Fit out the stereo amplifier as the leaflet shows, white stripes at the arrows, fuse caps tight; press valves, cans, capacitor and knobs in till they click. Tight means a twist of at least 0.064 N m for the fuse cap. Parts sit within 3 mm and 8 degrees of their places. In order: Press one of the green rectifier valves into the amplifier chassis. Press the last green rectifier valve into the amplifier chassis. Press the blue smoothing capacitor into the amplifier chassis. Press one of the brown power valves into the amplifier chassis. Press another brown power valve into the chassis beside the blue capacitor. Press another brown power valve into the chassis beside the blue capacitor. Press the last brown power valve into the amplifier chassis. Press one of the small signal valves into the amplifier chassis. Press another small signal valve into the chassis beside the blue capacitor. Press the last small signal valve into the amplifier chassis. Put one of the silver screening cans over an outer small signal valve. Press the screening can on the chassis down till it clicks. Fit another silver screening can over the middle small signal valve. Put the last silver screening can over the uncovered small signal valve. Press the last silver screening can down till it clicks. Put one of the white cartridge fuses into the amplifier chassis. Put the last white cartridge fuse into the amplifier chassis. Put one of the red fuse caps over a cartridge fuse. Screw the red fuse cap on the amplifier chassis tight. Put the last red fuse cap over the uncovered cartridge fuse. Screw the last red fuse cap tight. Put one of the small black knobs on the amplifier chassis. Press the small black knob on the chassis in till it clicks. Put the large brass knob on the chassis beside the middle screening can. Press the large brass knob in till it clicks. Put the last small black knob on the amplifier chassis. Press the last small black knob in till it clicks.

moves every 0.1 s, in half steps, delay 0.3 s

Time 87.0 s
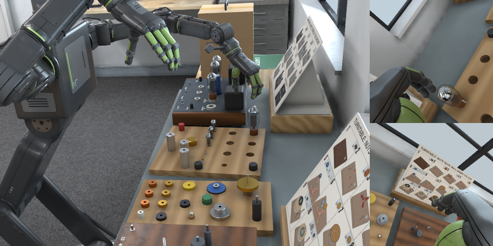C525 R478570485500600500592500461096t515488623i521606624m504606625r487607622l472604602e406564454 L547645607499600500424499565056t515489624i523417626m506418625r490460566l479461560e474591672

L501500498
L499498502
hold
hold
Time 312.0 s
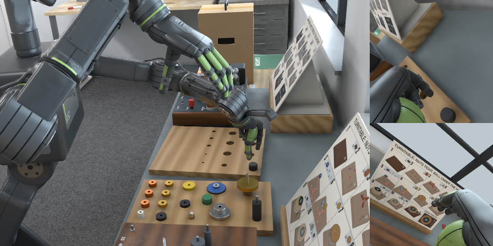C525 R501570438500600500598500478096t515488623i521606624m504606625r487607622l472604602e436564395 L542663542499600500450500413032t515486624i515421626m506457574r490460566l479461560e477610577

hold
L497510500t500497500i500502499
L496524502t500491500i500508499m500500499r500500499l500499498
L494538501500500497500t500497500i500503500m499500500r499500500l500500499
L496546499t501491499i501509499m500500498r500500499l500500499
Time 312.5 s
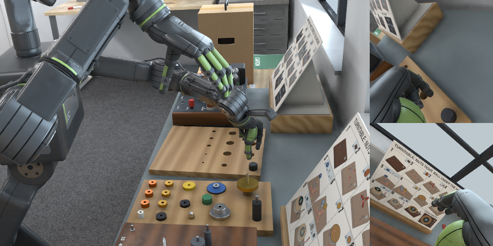C525 R501570438500600500598500478096t515488623i521606624m504606625r487607622l472604602e436564395 L542664542499600500450499413032t515486624i515421626m506457574r490460566l479461560e477610577

L496536499t500497500i500503500m500500501r500500501l501500501
L496522502t500501500i500499500
hold
hold
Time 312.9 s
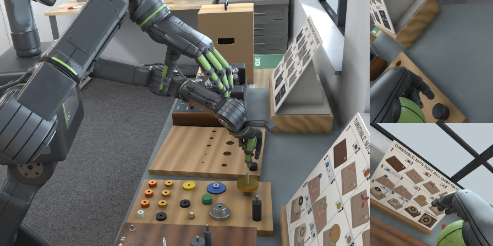C525 R501570438500600500598500478096t515488623i521606624m504606625r487607622l472604602e436564395 L541672542500600500450500413020t515478624i516429625m506457573r490460565l478461559e476614576

Li499499500
hold
Lt500496500i500504500
hold
Lt500496500
Lt500497500i500504500
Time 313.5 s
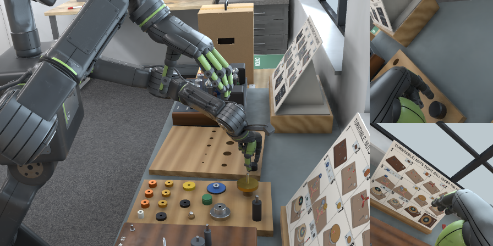C525 R501570438500600500598500478096t515488623i521606624m504606625r487607622l472604602e436564395 L541674542500600500450500413024t515480624i515426625m506457574r490460566l479461560e475615576

Lt500497500
Lt500497500i500504500
Lt500497500i500504500
Lt500497500i500504500
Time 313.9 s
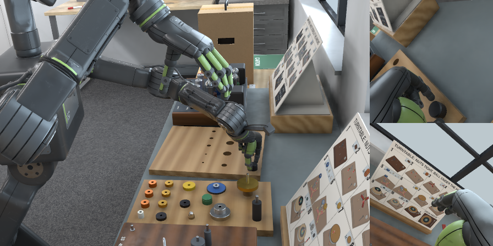C525 R501570438500600500598500478096t515488623i521606624m504606625r487607622l472604602e436564395 L541674542500600500450500413017t515476624i515431625m506457574r490460566l479461560e475615576

Lt500497500i500504500
Li500503499
Lt501492498i501508498m500500497r500500498l500500498
Lt501486496i502513496r500500497
Lt501485496i502514496m500500497r500500497l500500497
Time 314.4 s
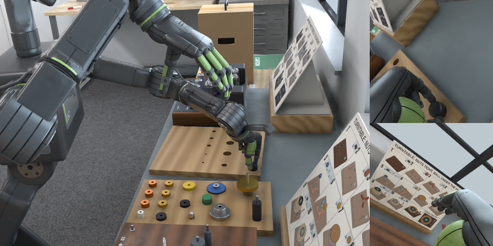C525 R501570438500600500598500478096t515488623i521606624m504606625r487607622l472604602e436564395 L541674542500600500450500413012t515473624i515435626m506457574r490460566l479461560e475615576

L498490503t501485496i502515496m500500497r500500497e504490498
L495478506m500500497r500500497l501499498
L490464520m500500497r500500497l501499498
L481456538i502514495m500500497r500500497l501499498
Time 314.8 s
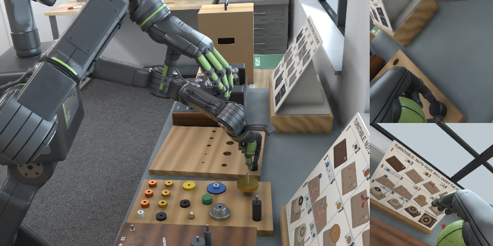C525 R501570438500600500598500478096t515488623i521606624m504606625r487607622l472604602e436564395 L541674542500600500450500413010t515471624i516436625m506457572r490460564l479461557e475615576

L467460565500498500500m500500497l500500498
L457470588m500500497r500499497l500500498
L451478599499498502500e474490606
L451478599499498502500m500499497l500499498
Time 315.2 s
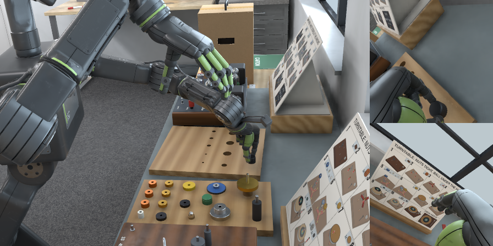C525 R501571438500600500598500478096t515488623i521606624m504606625r487607622l472604602e436564395 L539668546500600500450500413010t515472624i516436625m506456568r490460560l479460555e476612582

L451478599
L451478599500498500500r499499499
L451478599
L451478599502498501500e443480583
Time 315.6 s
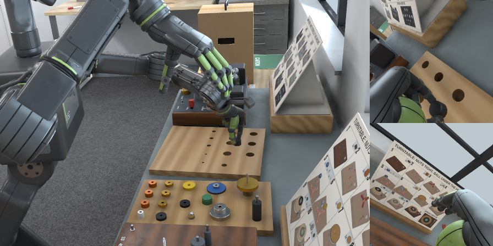C525 R501570439500600500598500478096t515488623i521606624m504606625r487607622l472604602e436564395 L528662568501600500451500413010t515472624i516437625m507456564r490459557l479459552e468610610

L452478597r500499499l500499499e440474577
L451478599499498502500
L452478597499496502500
L451478599
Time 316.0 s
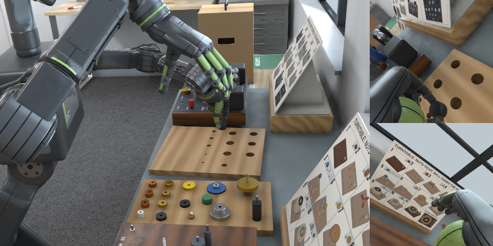C525 R501570438500600500598500478096t515488623i521606624m504606625r487607622l472604602e436564395 L518657589501600500452500412011t515472624i516437625m507455563r490458557l478459551e455607628

L452476597
L452478597
L452480597500498500500
L451482596
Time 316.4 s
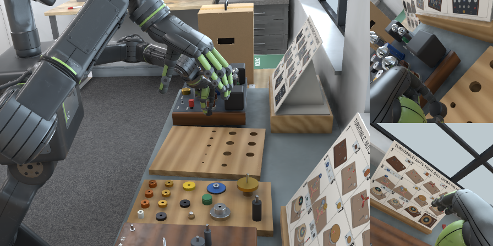C525 R501570439500600500598500478096t515488623i521606624m504606625r487607622l472604602e436565395 L509653608500600499454499411011t515472624i516437625m507455563r490458556l478458551e442603639

L451486596502498501500
L452492594
L454504596500498500500
L456518590
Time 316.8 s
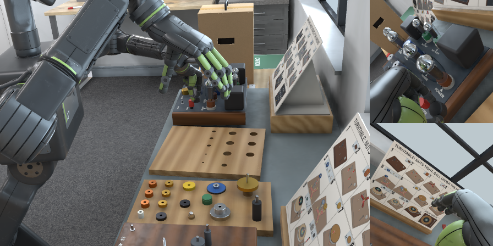C525 R501570439500600500598500478096t515488623i521606624m504606625r487607622l472604602e436564395 L498649629500600499455499411011t515472624i516437625m507455563r490458556l478458551e422598649

L465534569500498500500
L476542547
L486536527
L491524515
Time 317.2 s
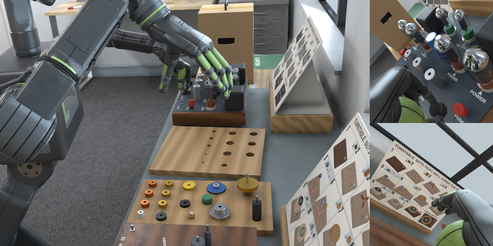C525 R501570439500600500598500478096t515488623i521606624m504606625r487607622l472604602e436564395 L487651652500600499456499410011t515472624i516437625m507455563r490458556l478458551e403591653

hold
L497500500
hold
hold
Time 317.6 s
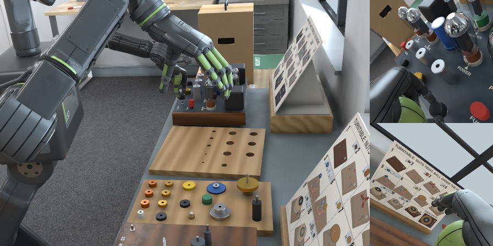C525 R501570439500600499598500478096t515488623i521606624m504606625r487607622l472604602e436564395 L485658657500600499456499410011t515472624i516437625m507455563r490458556l478458551e401591653

hold
hold
L500498497
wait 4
L501498498
hold
L501500498
L501502498
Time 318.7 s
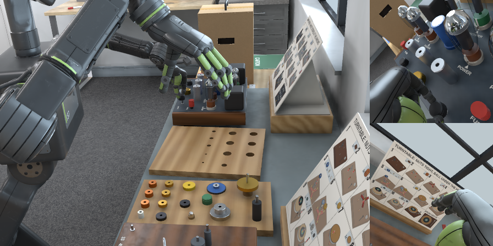C525 R501570439500600499598500478096t515488623i521606624m504606625r487607622l472604602e436564395 L485659658500600500456499410011t515472624i516437625m507455563r490458556l478458551e401591653

L498504499
L498506499
L498508499
L497508498
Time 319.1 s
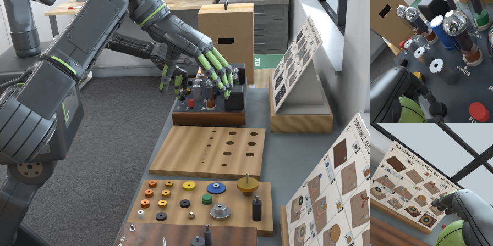C525 R501570439500600499598500478096t515488623i521606624m504606625r487607622l472604602e436564395 L485659657500600500456499410011t515472624i516437625m507455563r490458556l478458551e402591653

L497508498
L498506499
L498502499
hold
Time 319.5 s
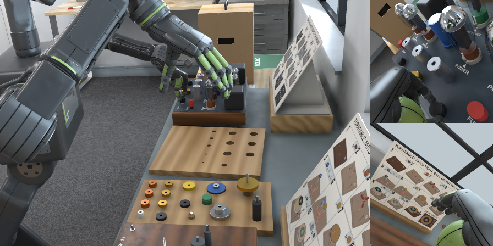C525 R501570439500600499598500478096t515488623i521606624m504606625r487607622l472604602e436564395 L485661657500600500456500410011t515472624i516436625m507455563r490458556l478458551e402591653

hold
L498496499t501492498i501507498
L498494499t500501500i500501500
L498488499t500502500i500498500
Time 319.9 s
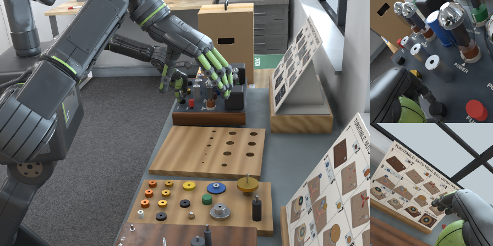C525 R501570439500600499598500478096t515488623i521606624m504606625r487607622l472604602e436564395 L485662657500600500456500410011t515471624i516436625m507455563r490458556l478458551e403592653

L497484498t500504500i500496500
L495480494t500504500i500496500
L491478488m500500501
L490484480i500498500m500501505r500502503l500501501
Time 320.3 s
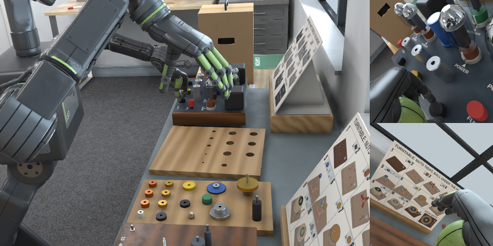C525 R501570439500600499598500478096t515488623i521606624m504606625r487607622l472604602e436564395 L485661657500600500456499410014t515474624i515434625m507455563r490458556l478458551e402591653

L488492476i500498500m500502507r500502506l501502505
L489500479m500501507r500501505l500502504
L491508485m500500506r500500503l501502506
L495512494r500500502
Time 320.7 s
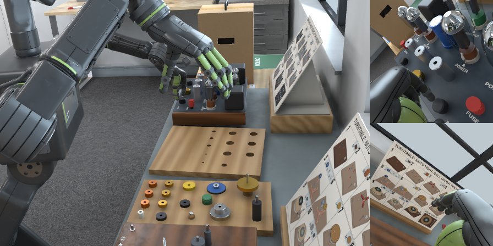C525 R501570439500600499598500478096t515488623i521606624m504606625r487607622l472604602e436564395 L484658654500600500456500410019t515477624i515431625m507456566r490459557l478458551e401591653

L498514496r500500502l501501504
L500518497500500500500i500499500r500500502
L497522498r500500502l500500501
L497524498r500500502
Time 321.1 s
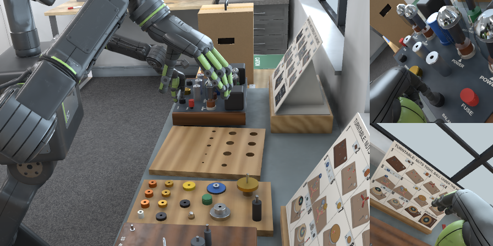C525 R501570439500600499598500478096t515488623i521606624m504606625r487607622l472604602e436564395 L483659652500600500457500410019t515477624i515430625m507457573r490460563l479461558e401591653

hold
L497514498i499498501r500500501
L497508498i499497502
L498500499
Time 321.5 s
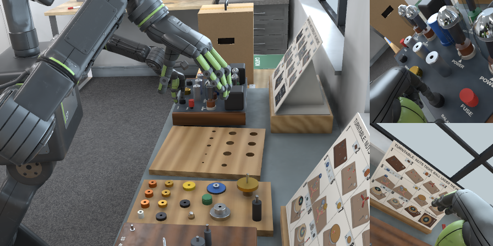C525 R500570438500600500598500478096t515488623i521606624m504606625r487607622l472604602e436564395 L483660652502600502457502410019t515477624i515430624m507457573r490460565l479461559e401591653

L497492500
Li500498501
Li501500500m500500501
L498496499i500502499
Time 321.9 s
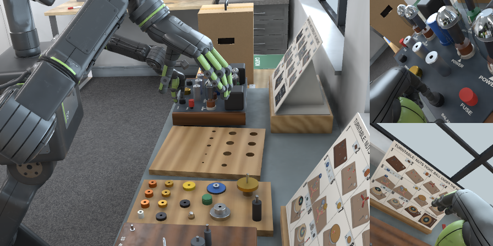C525 R501570439500600499598500478096t515488623i521606624m504606625r487607622l472604602e436565395 L483659652500600500457500410020t515477624i514428626m507457573r490460566l479461559e401591653

Li500502499
hold
hold
L498492499t500512500i500488500
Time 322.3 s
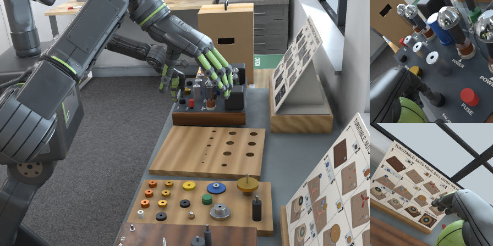C525 R501570439500600499598500478096t515488623i521606624m504606625r487607622l472604602e436564395 L483659652500600500457500410020t515477624i515428626m507457574r490460566l479461559e401591653

L497484500t500513500i500487500
L494468501t500511500
L490450503
L477432513
L464424520e450480499
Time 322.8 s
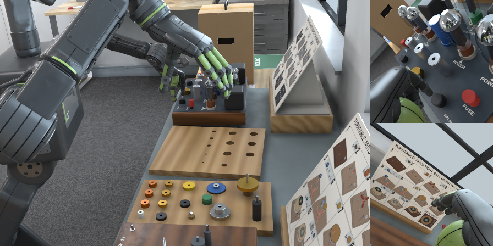C525 R501570439500600499598500478096t515488623i521606624m504606625r487607622l472604602e436564395 L482657652500600500457500410035t515488624i515418626m507457574r490460566l479461559e401590653

L460428522e448486495
L463438522
L472456516
L483470509
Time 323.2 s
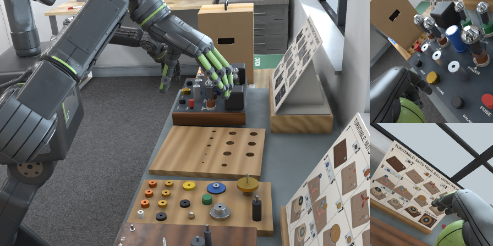C525 R501570439500600499598500478096t515488623i521606624m504606625r487607622l472604602e436564395 L476641656500600500457500410039t515491624i515416625m507457574r490460566l479461559e391586652

L492484504
hold
hold
hold
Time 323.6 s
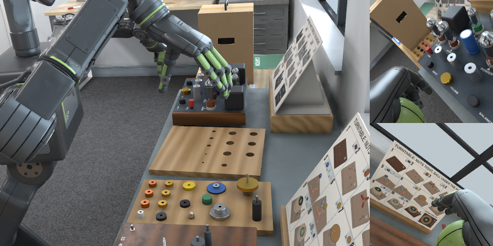C525 R501570439500600499598500478096t515488623i521606624m504606625r487607622l472604602e436565395 L472634658500600499457500410039t515491624i515416625m507457574r490460566l479461559e386585651

hold
hold
hold
L498498499
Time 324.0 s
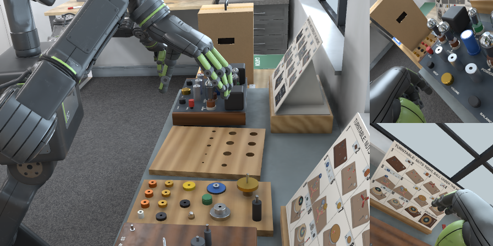C525 R501570439500600499598500478096t515488623i521606624m504606625r487607622l472604602e436565395 L472634658500600499457500410039t515491624i515416625m507457574r490460566l479461559e385584651

hold
hold
hold
hold
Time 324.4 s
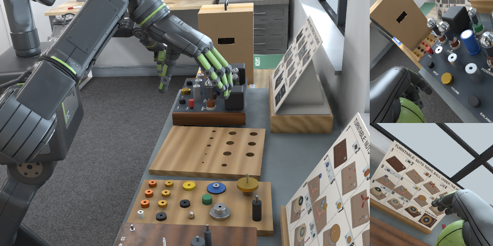C525 R501570439500600499598500478096t515488623i521606624m504606625r487607622l472604602e436565395 L472634658500600499457500410039t515491624i515416625m507457574r490460566l479461559e385584651

done
